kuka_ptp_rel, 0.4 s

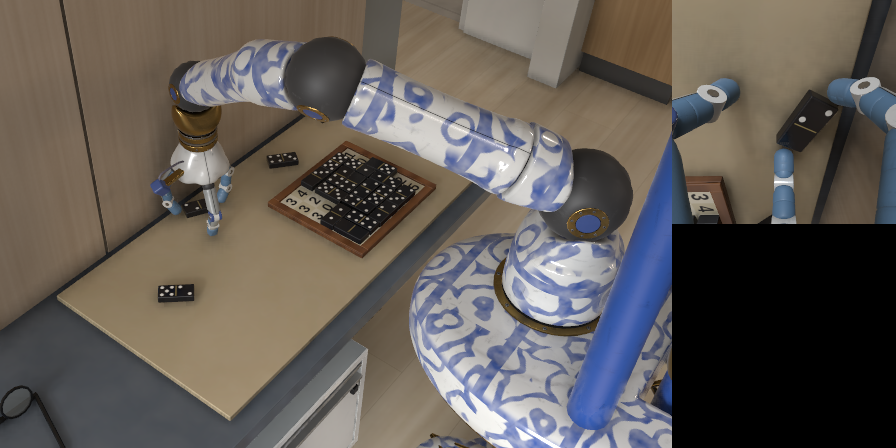R joints -30 66 -39 73 43 53 12, 633 76 27, 3 -3 -100, 88 -47 4, 73, tips 0 -45 146, 38 22 146, -38 22 147. Torso joints 527. Base. Camera -147 835 995, 41 -61 -68, -80 -60 5

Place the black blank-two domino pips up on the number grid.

GRIP(63.9)
SET_thumb({thumb_x 0.0, thumb_y 5.3, thumb_z 0.0})
SET_index({index_x -5.0, index_y -3.4, index_z -0.4})
SET_middle({middle_x 5.2, middle_y -3.6, middle_z -0.5})
